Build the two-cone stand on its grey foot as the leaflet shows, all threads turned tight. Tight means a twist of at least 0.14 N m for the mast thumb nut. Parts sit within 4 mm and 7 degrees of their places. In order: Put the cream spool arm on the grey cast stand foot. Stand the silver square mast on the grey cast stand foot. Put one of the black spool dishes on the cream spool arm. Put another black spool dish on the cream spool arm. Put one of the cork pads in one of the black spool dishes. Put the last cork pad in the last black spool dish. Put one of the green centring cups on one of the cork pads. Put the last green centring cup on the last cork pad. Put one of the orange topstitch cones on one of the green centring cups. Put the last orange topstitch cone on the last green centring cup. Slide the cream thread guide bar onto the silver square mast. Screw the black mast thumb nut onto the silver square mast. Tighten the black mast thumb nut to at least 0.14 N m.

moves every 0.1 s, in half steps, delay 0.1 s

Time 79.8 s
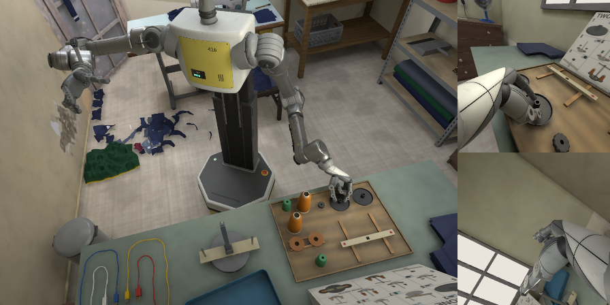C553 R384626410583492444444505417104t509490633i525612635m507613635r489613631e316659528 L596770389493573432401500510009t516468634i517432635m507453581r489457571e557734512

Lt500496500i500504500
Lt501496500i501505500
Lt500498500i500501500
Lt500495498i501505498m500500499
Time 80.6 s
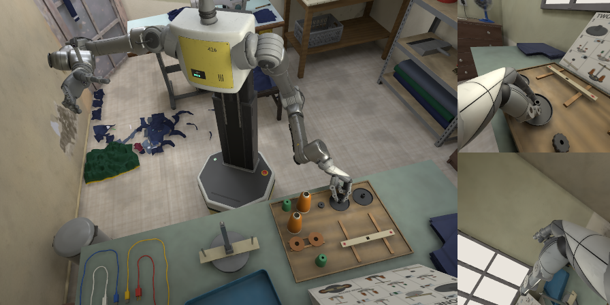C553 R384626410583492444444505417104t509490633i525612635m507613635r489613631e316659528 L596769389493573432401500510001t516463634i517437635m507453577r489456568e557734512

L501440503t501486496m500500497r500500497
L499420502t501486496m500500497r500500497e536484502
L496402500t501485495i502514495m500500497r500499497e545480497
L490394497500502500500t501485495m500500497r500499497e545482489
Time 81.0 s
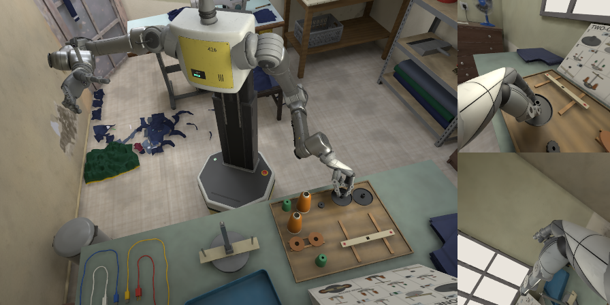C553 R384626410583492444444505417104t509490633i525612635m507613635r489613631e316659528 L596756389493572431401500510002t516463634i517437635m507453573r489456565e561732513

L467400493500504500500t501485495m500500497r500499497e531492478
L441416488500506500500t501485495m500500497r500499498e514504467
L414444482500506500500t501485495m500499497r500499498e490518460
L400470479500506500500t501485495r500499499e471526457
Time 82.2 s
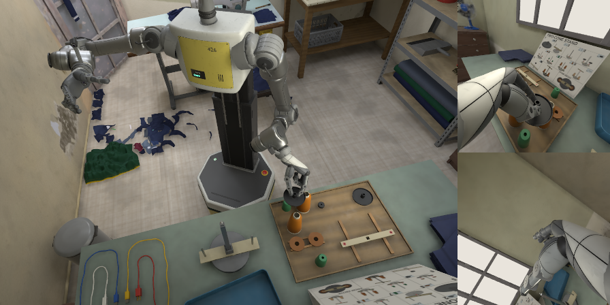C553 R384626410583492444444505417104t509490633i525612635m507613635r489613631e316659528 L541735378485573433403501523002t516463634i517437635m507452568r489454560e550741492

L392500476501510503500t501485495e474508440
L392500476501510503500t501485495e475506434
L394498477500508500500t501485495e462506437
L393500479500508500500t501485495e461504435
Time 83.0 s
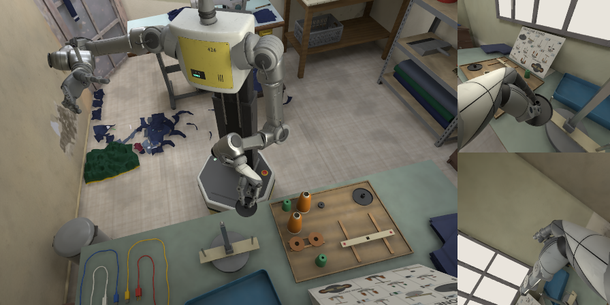C553 R384626410583492444444505417104t509490633i525612635m507613635r489613631e316659528 L495735368477573435406501534002t516463634i517437635m507452568r489454560e535743466

L394498473500508500500t501485495e428492453
L395498467499510502500t501485495e429488451
L402498455501510503500t501485495e433484447
L410498443501510503500t501485495e436478442
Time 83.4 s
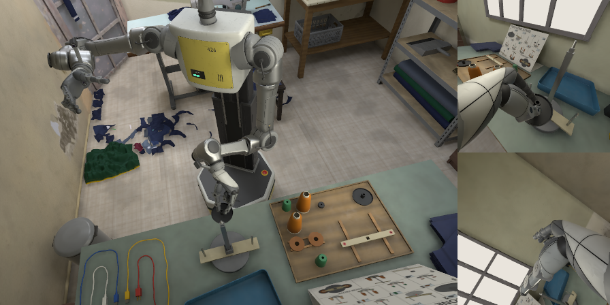C553 R384626410583492444444505417104t509490633i525612635m507613635r489613631e316659528 L472735362473573437408501540002t516463634i517437635m507452568r489454560e520742457

L430498424500508500500t501485495e447474434
L449500410500508500500t501485495e466468426
L469504403499506502500t501485495e499462408
L485512407t501485495e526456400
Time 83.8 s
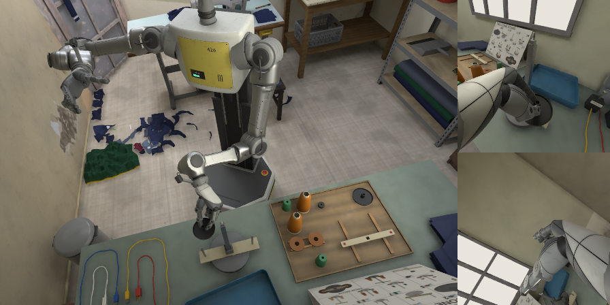C553 R384626410583492444444505417104t509490633i525612635m507613635r489613631e316659528 L458735346470573438410501544002t516463634i517437635m507452568r489454560e509737443

L498524433499504502500t501485495e536464424
L504530463t501485495e531476456
L504522489t501485495e519490478
L505508498t501485495
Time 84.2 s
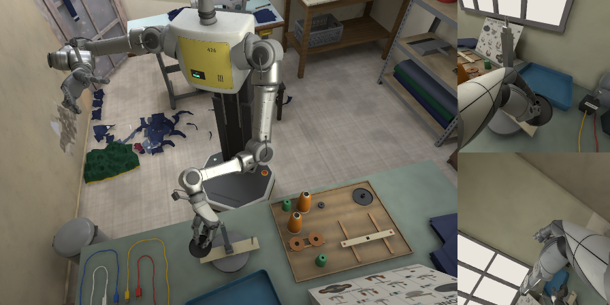C553 R384626410583492444444505417104t509490633i525612635m507613635r489613631e316659528 L456740333469572438411501546002t516463634i517437635m507451568r489454560e514730428

Lt501485495
L504500500502500501500t501485495
Lt501485495
Lt501485495
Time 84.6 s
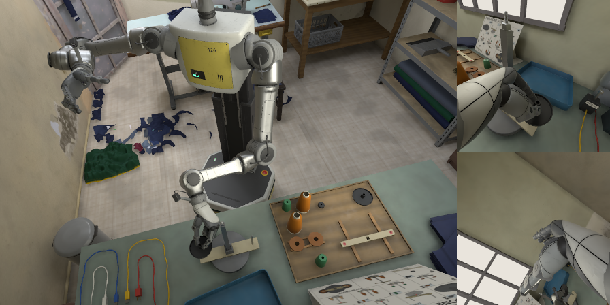C553 R384626410583492444444505417104t509490633i525612635m507613635r489613631e316659529 L456741333469573439411500546002t516463634i517437635m507451568r489454560e515729427

Lt501485495
Lt501485495
L503496502t501485495
Lt501485495
Lt501485495
Lt501485495
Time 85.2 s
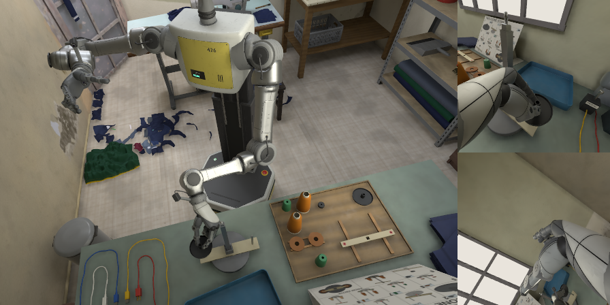C553 R384626410583492444444505417104t509490633i525612635m507613635r489613631e316659529 L456741333469573439411500546002t516463634i517437635m507451568r489454560e515729427

Lt501485495
Lt501485495
L503502502497500501500t501485495
L504510500494500503500t501485495
L504516500494500503500t501485495
L504518500495500502500t501485495
L503516502t501485495
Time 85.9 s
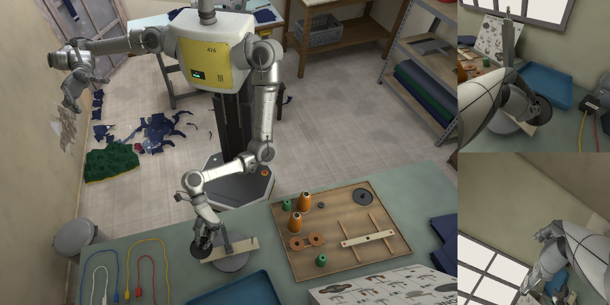C553 R384626410583492444444505417104t509490633i525612635m507613635r489613631e316659529 L456743333468570437411501546002t516463634i517437635m507451568r489454560e517730428

L503516502499500502500t501485495
L502512501t501485495
Lt501485495
Lt501485495
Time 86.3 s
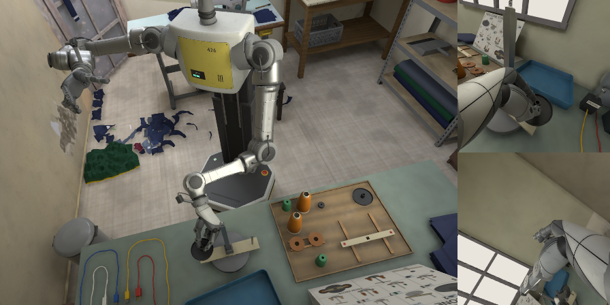C553 R384626410583492444444505417104t509490633i525612635m507613635r489613631e316659529 L456746333467569436411501546002t516463634i517437635m507451568r489454560e517731430

Lt501485495
Lt501485495
L503510502t501485495
L503528502t501485495
L502546501t501485495e502502505
L502554501t501485495e502502505
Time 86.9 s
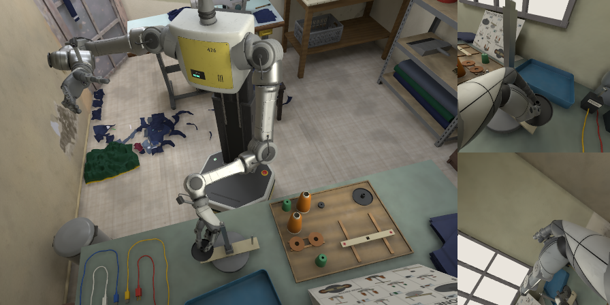C553 R384626410583492444444505417104t509490633i525612635m507613635r489613631e316659529 L456748333467569436411500546002t516463634i517437635m507451568r489454560e517732431

L503552502t501485495e500502504
L503546504t501485495
L503538504t501485495
L503528504t501485495
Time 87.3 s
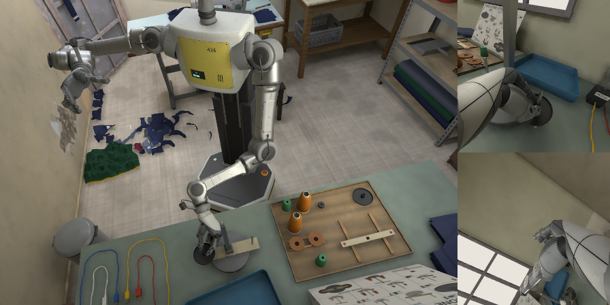C553 R384626410583492444444505417104t509490633i525612635m507613635r489613631e316659529 L456760333467569436411501546002t516463634i517437635m507451568r489454560e517732432

L502516501t501485495
Lt501485495
Lt501485495
Lt501485495
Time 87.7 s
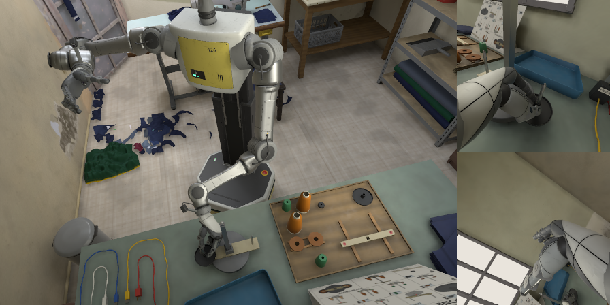C553 R384626410583492444444505417104t509490633i525612635m507613635r489613631e316659529 L456764333467569436411501546002t516463634i517437635m507452568r489454560e517733433

Lt501485495
Lt500492498i501507498
L502498501501500498500t500501500i500501500
Li500499500
hold
Lt500500499i500499500
Lt500501500i500499500
Lt499505500i499495500m500500501r500500501
Lt499506500i499493499m500499504r500502505
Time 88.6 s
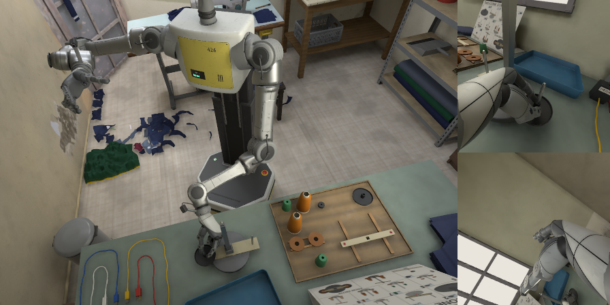C553 R384626410583492444444505417104t509490633i525612635m507613635r489613631e316659528 L456764333468570436411501546005t516465634i517435636m507452568r489454560e517733433

L507488508t499504500i499495500m500500505r500503507
L513472521499500502500m500503506r500503507
L522458539m499502507r500501506
L529450559497498501500e532516529
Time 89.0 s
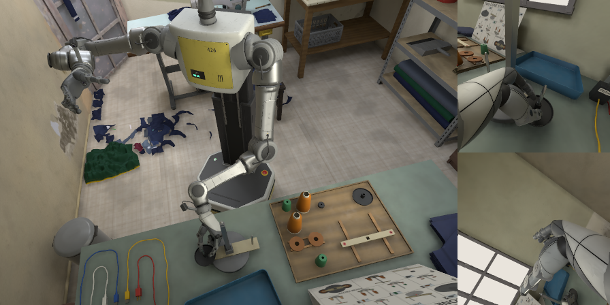C553 R384626410583492444444505417104t509490633i525612635m507613635r489613631e316659529 L457762335468570436411501546014t515470634i516428636m507452573r489457567e518733434

L542452573498494499500m500499504e537518537
L557466579500490500500r500500501e540520547
L573476575500488500500e546520553
L590482561500488500500e556516552
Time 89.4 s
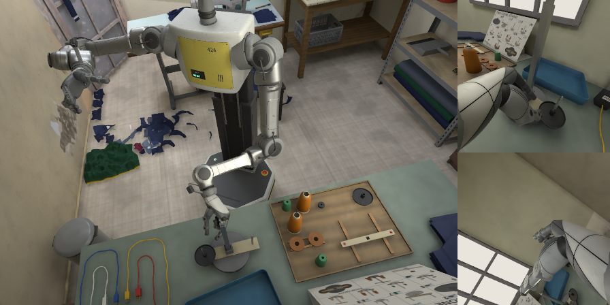C553 R384626410583492444444505417104t509490633i525612635m507613635r489613631e316659529 L464753347469569435410501544013t515470634i516428636m507453579r489457571e526737442

L601484549500488500500e565510548
L606484543500488500500e569504545
L608484540501488498500m499500501e569500545
L609484538501488498500e571496546
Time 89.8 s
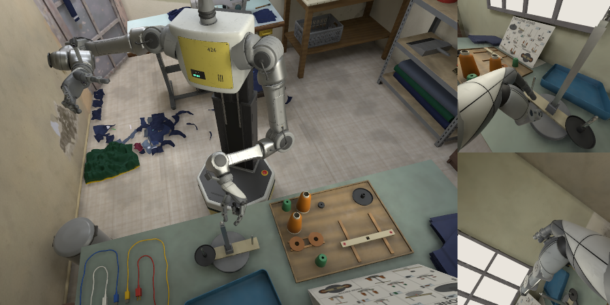C553 R384626410583492444444505417104t509490633i525612635m507613635r489613631e316659528 L485749360474569433407500536013t515470634i516429636m507453579r489457571e540740453

L609484538500488500500e571492546
L608484537500490500500e571488549
L609484535500490500500e570484551
L609482535500488500500e568480551
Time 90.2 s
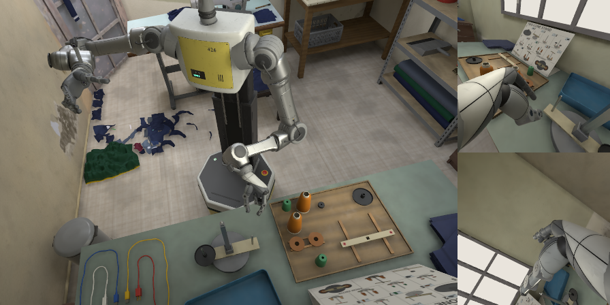C553 R384626410583492444444505417104t509490633i525612635m507613635r489613631e316659529 L507746368479570431404500529013t515470634i516429636m506453580r489457571e555738463

L608484537500488500500e568476551
L608484537499490497500e568472554
L608484537499490497500e565468557
L606484536500488500500e562464557
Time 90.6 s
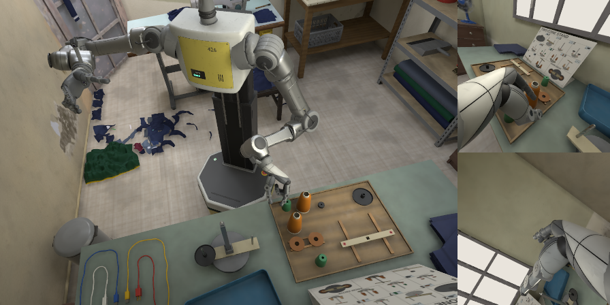C553 R384626410583492444444505417104t509490633i525612635m507613635r489613631e316659528 L526743374483570430403500523013t515470634i516429636m506453580r489457571e570733475

L606484536500488500500e561460559
L608484537500490500500e557456562
L608482537501490498500e554452564
L606482536499490497500e549448564
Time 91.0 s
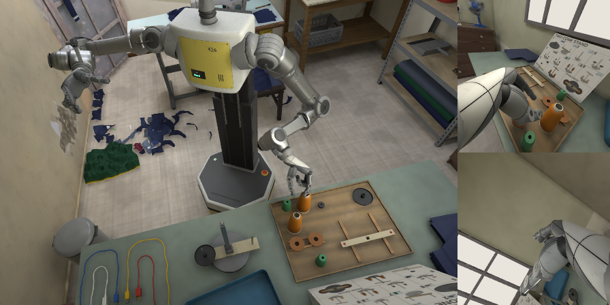C553 R384626410583492444444505417104t509490633i525612635m507613635r489613631e316659528 L551739382489570429401500515013t515470634i516429636m506453580r489457571e583724488

L606482536498488499500e545446564
L608484537500488500500e540444564
L605482538500488500500e536444563
L607482539500488500500i501500500e530442562
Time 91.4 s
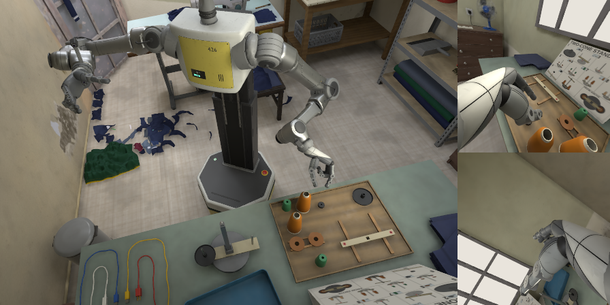C553 R384625410583492444444505417104t509490633i525612635m507613635r489613631e316659528 L574736389494570429400500508013t515470634i516429636m506453580r489457571e593713502

L607484539501490498500e524444559
L606484536499490497500e515450559
L606486536498488499500i499500500e492476560
L606490536500488500500e485484556
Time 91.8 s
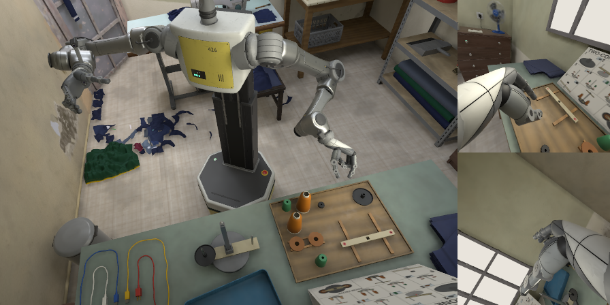C553 R384626410583492444444505417104t509490633i525612635m507613635r489613631e316659528 L596732397499570429400500501013t515470634i517429636m506453580r489457571e599701515

L600512535501490498500e471506548
L587542532499490497500e459528537
L563576526
L535600515
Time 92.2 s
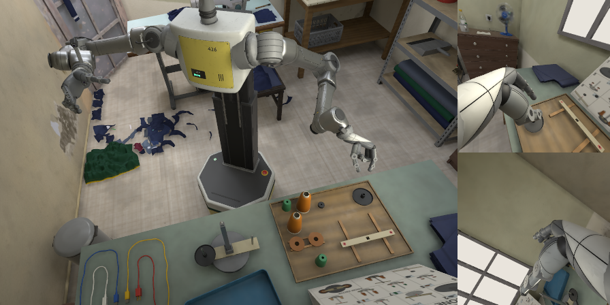C553 R384626410583492444444505417104t509490633i525612635m507613635r489613631e316659528 L616735403504570429400500494013t515470634i516428636m506453580r489457571e594700525

L512604507500498500500e455552495
L499592502e462546490
L497564501e473534492
L497534501e485518494
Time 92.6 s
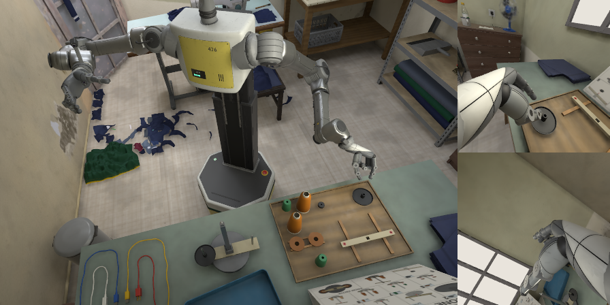C553 R384625410583493444444505417104t509490633i525612635m507613635r489613631e316659528 L621754405505570429400500493013t515470634i516428636m506453580r489457571e585710526

hold
hold
L501500503
hold
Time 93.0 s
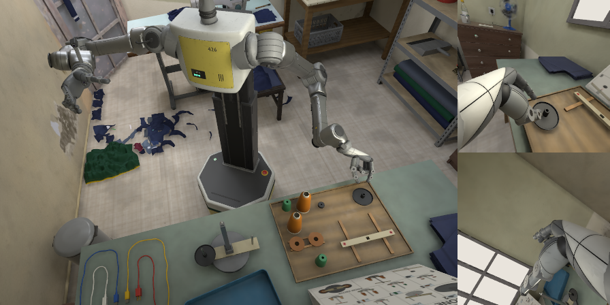C553 R384626410583492444444505417104t509490633i525612635m507613635r489613631e316659528 L621758405505570429400500493013t515470634i516428636m506453580r489457571e583712525

hold
hold
hold
L499500502
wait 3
L500518484
L501536469
L501544462
L502540464e493526459
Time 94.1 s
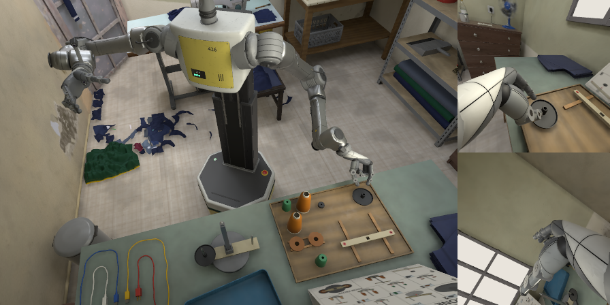C553 R384625410583492444444505417104t509490633i525612635m507613635r489613631e316659528 L621762402505570429400500493013t515470634i516428636m506453580r489457571e582715521

L502532471e496520466
L504522481e497514476
L502512492e498508487
hold
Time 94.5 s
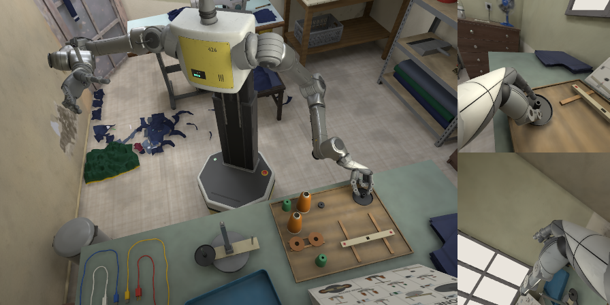C553 R384626410583493444444505417104t509490633i525612635m507613635r489613631e316659528 L621769395505570429400500493013t515470634i516428636m506453580r489457571e581720514

hold
hold
Lt500497500i500504500
Lt501496500i501506500
Lt501496500i501506500
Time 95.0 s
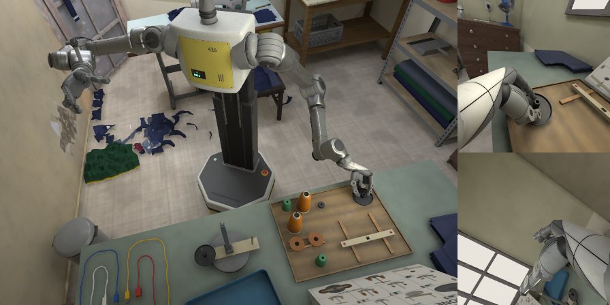C553 R384626410583492444444505417104t509490633i525612635m507613635r489613631e316659528 L621770395505570429400500493011t515469634i517430636m506453580r489457571e581720514

Lt500496500i500506500
Lt500497500i500506500
Lt500497500i500506499
hold
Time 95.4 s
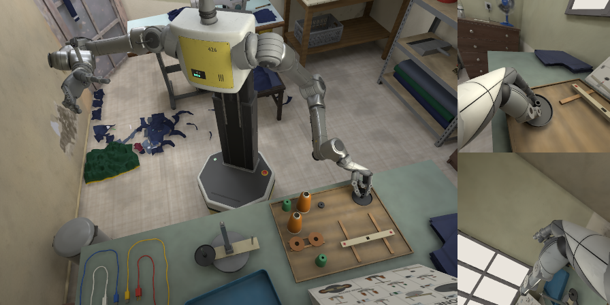C553 R384625410583492444444505417104t509490633i525612635m507613635r489613631e316659528 L621770395505570429400500492004t516465634i517437636m506453580r489457571e581720514

Lt501491498i502509497m500500498r500499498
Lt501485495i502514495m501500496r500500497
Lt502484494i503515494r500500497
L502490501t502483495i503517494m500500497r500500497
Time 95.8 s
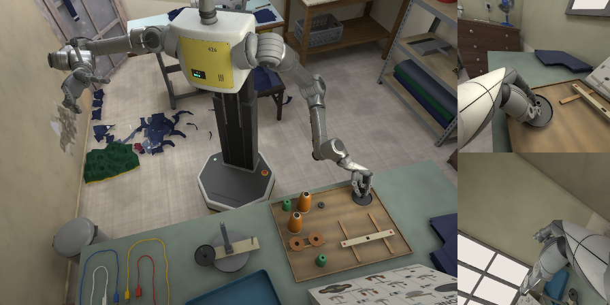C553 R384626410583492444444505417104t509490633i525612635m507613635r489613631e316659528 L621770395505570429400500493003t516464634i517438636m507453578r489456569e581720514

L502474501t502484495m500500497r500500497
L499452502t501484495i502516494m500500497r500500497
L497430501t501486496i501514495m500500497r500499497e530472508
L485414494t501491498i501508497m500500497r500499497e537466504
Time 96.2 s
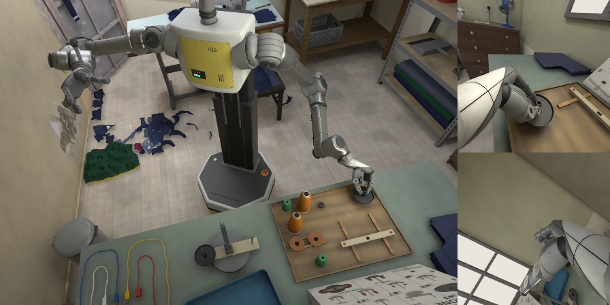C553 R384626410583492444444505417104t509490633i525612635m507613635r489613631e316659528 L621763395505570429400500492001t516464634i518439636m507453574r489456565e582718515

L468408487500504500500t501489497i502510497m500500497r500499497e534468496
L445416476500508500500t501487496i502512496m500500497e524482486
L423438466500512500500t501486495i502513495m500500497r500499498e515498474
L409460458500512500500t501485495i502515494m500499497e505514462
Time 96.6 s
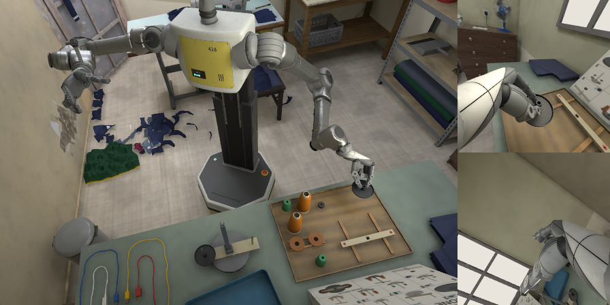C553 R384626410583492444444505417104t509490633i525612635m507613635r489613631e316659528 L613746392503570429400500496002t516464634i517439636m507453570r489455562e589712514

L403474456500514500500t502484495i503516494r500498499e496524454
L401482456500514500500t502484495e490528451
L400484458499514502500t502484495e488528448
L400484458499514502500t501487496i501513495e486528442
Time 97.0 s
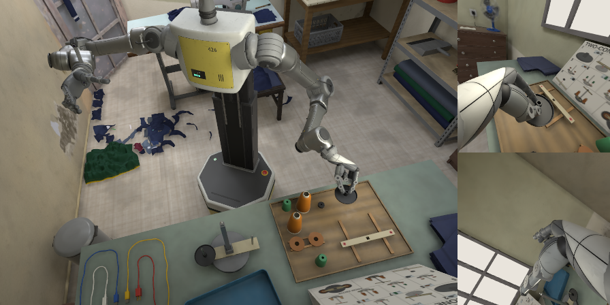C553 R384626410583492444444505417104t509490633i525612635m507613635r489613631e316659528 L592741382497570429400501505002t516463634i518439636m507452568r489453560e588717506

L401484456499516502500t502485495i502515494e482530437
L401486456500516500500t501484495i502516494e480530434
L400486458500514500500t501486496i502514495e474528431
L400484458500514500500t501488496i502512495e471526429
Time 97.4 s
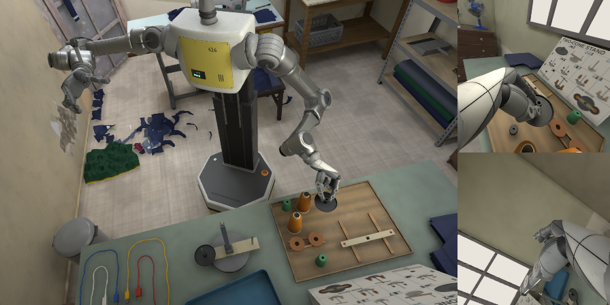C553 R384626410583492444444505417104t509490633i525612635m507613635r489613631e316659528 L571738373490570429401501515002t516463634i517439636m507452568r489453560e585723493

L401484456501516503500t500492498i501508498e467526427
L401484456501516503500t501493498i501507498e464526425
L402484457500514500500t501492498m500500501e460524423
L402484457500514500500t500493498r500501501e456520423
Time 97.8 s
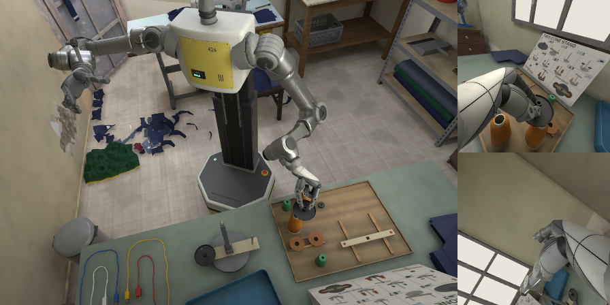C553 R384626410583492444444505417104t509490633i525612635m507613635r489613631e316659528 L550735364482570431403500525002t516464634i517438636m507452568r489453560e578729478

L400484458499514502500e452518425
L400486458499514502500t501492498i502509497e450514426
L402486457500514500500i501508497m500500501e447510427
L402486457500516500500t501492498e444508428
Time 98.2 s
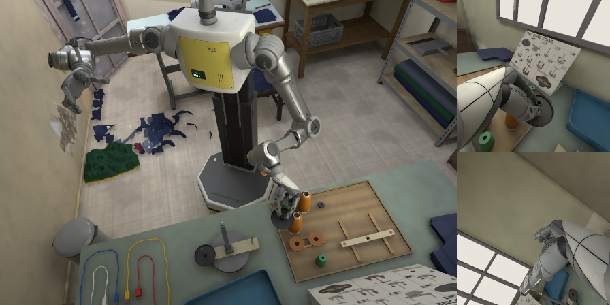C553 R384626410583492444444505417104t509490633i525612635m507613635r489613631e316659528 L531733356477570432405500533002t516464634i517439636m507452569r489454561e568732462

L402488459499516502500t501490497i501509497m500500499e444504432
L408504460499514502500t501488496i502511496e446504445
L419526464499512502500t501487496i502513496r500499499e452504462
L445542476500508500500t501486496i502514495e468504484
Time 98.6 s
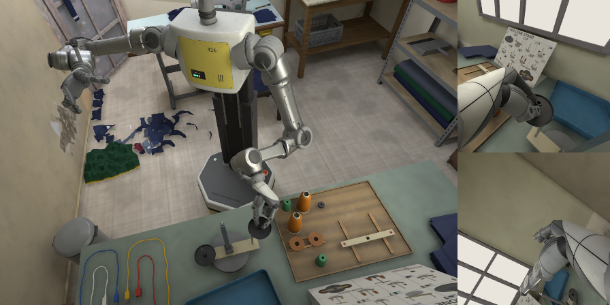C553 R384626410583492444444505417104t509490633i525612635m507613635r489613631e316659528 L508732346470570435410501543002t516463634i517439636m507452568r489454561e556734449

L474548490t502485495i503516494e486506504
L496538500501502503500t501485495
L503520504t502485495
L503506502t501489497i501511496
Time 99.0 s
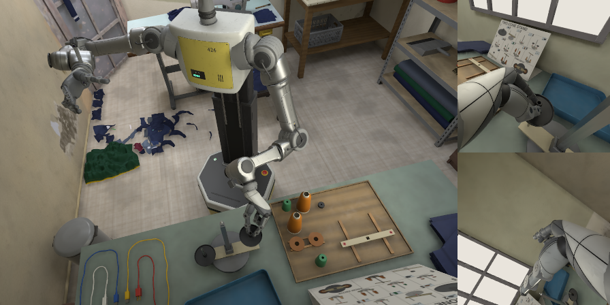C553 R384626410583492444444505417104t509490633i525612635m507613635r489613631e316659529 L502741344468570436411500545001t516463634i518439636m507452568r489453560e552735448

Lt500493498i500507498
Lt501493498
Lm500500501r500501501
Lt500493498
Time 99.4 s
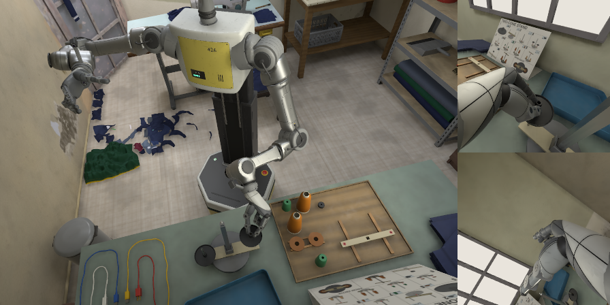C553 R384626410583492444444505417104t509490633i525612635m507613635r489613631e316659529 L502741343467570437411500545002t516463634i517438636m507452568r489453560e552735448

hold
hold
L503498502
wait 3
L506506506494500499500
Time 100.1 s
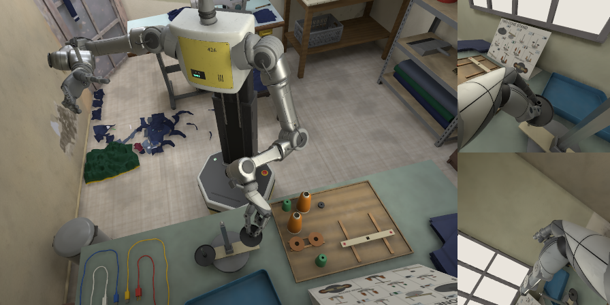C553 R384626410583492444444505417104t509490633i525612635m507613635r489613631e316659529 L502741344467570437411500545002t516463634i517438636m507452569r489454561e552735448

L507512508489500499500
L507516508491500500500t500492498i501509497
L504516505495500502500t500493498i501508497
L503518502497500501500t500493498m500500501
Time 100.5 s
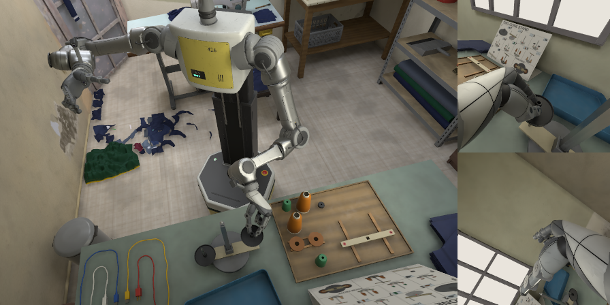C553 R384625410583492444444505417104t509490633i525612635m507613635r489613631e316659529 L503743345468567433411503545002t516464634i517439636m507452569r489454561e553736451

L502516501t500493498
L502510501
hold
hold
